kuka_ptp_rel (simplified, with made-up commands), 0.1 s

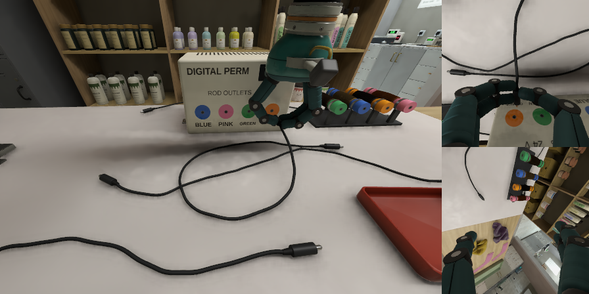R joints 1 125 22 132 -105 58 -139, 452 -339 280, 70 -15 -70, 67 49 56, 126, tips 0 -75 146, 12 74 147, -12 74 147. L joints 88 20 -66 78 72 -93 -8, 485 -42 50, 9 3 -100, -15 99 2, 3, tips 0 12 129, 12 -7 129, -12 -8 131. Torso joints 475. Base. Head 11 35. Camera 194 16 194, 80 15 -58, 19 -98 0

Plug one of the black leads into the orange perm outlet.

L: PTP_REL {A1 -0.02, A2 -0.03, A3 -0.02, A4 -0.51, A5 -0.05, A6 0.19, A7 -0.45}
L: GRIP(0.0)
